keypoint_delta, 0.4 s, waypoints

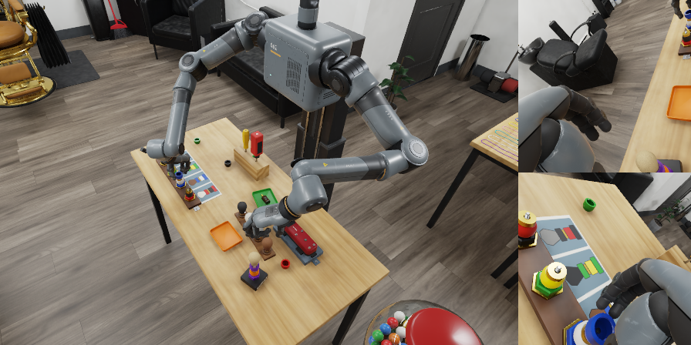R -335 979 1009, -5 99 -10, 50 11 86, 42, tips 17 18 123, 26 76 125, 6 77 124, -13 40 66. L 30 777 558, 0 100 0, 100 0 -9, 58, tips 17 -10 124, 27 -84 125, 6 -85 125, -13 -40 66. Base. Camera 1064, 1 69 72, 100 -1 0

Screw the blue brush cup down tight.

R501499499503502507496500495t500504500i500496500m500496500r500500500 L499500500506499501497500501t500500500i500500500m500499500r500500499
